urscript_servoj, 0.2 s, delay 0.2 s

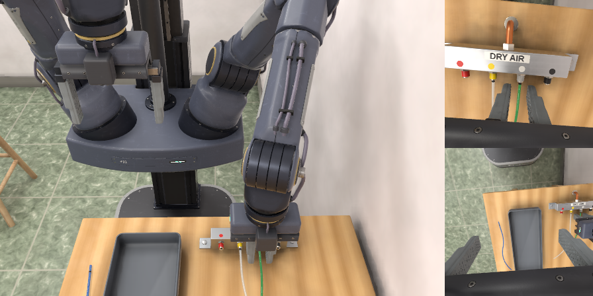R joints -37 35 8 57 -19 102 42, 445 16 295, 0 0 -100, 0 100 0, 110. L joints 6 35 8 89 -29 60 16, 512 237 26, 0 0 -100, 0 100 0, 22. Torso joints 423. Camera 926 162 646, -75 1 -66, 2 100 0
servoj([-0.6371, 0.6101, 0.1394, 0.9898, -0.3387, 1.7844, 0.7295]) # right
rq_move(0) # right
servoj([0.0990, 0.6085, 0.1416, 1.5597, -0.4995, 1.0444, 0.2872]) # left
rq_move(204) # left
set_torso([0.423])

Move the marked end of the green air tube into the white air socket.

servoj([0.0692, 0.5432, 0.1602, 1.4834, -0.4637, 1.1868, 0.2598]) # left
